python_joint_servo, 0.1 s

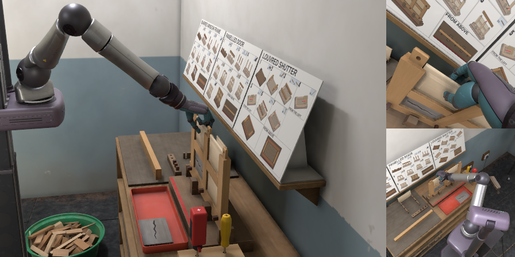R joints 58 52 42 96 31 -4 -72, 635 -216 1066, 24 -1 -97, 97 -5 24, 10, tips 16 37 124, 22 62 124, 4 62 123, -10 40 66, -22 39 60. Torso joints 840. Camera 156 -1708 1653, 27 90 -35, 96 -28 3
arm.servo_j([1.012, 0.916, 0.731, 1.671, 0.542, -0.077, -1.250])
arm.gripper.move(0.010)
arm.move_thumb(0.016, 0.037, 0.124)
arm.move_index(0.022, 0.062, 0.124)
arm.move_middle(0.004, 0.062, 0.123)
arm.move_ring(-0.010, 0.040, 0.066)
arm.move_little(-0.022, 0.039, 0.060)
torso.move(0.840)

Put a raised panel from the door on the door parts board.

arm.servo_j([0.935, 0.792, 0.620, 1.654, 0.600, 0.038, -1.197])
arm.gripper.move(0.000)
arm.move_thumb(0.016, 0.051, 0.120)
arm.move_index(0.022, 0.054, 0.122)
arm.move_middle(0.004, 0.055, 0.120)
arm.move_little(-0.021, 0.039, 0.060)
